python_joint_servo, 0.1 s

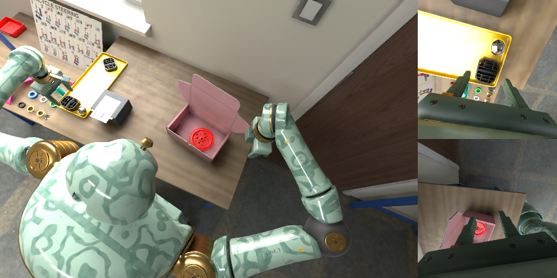R joints 134 45 -96 105 -110 122 -100, 497 -213 1007, -1 -1 -100, -88 -47 1, 50. L joints 129 115 -103 114 130 -127 -35, 308 567 857, -1 0 -100, -98 -17 1, 72. Torso joints 182. Base. Camera 191 -155 1641, 36 12 -93, 53 -84 10
right.servo_j([2.332, 0.793, -1.683, 1.833, -1.918, 2.132, -1.753])
right.gripper.move(0.050)
left.servo_j([2.247, 2.004, -1.789, 1.993, 2.262, -2.212, -0.615])
left.gripper.move(0.072)
torso.move(0.182)
base.move(0.000, 0.000, 0.000)

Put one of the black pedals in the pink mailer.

right.servo_j([2.316, 0.792, -1.687, 1.830, -1.920, 2.120, -1.751])
left.servo_j([2.301, 2.016, -1.891, 1.991, 2.176, -2.159, -0.651])
torso.move(0.187)
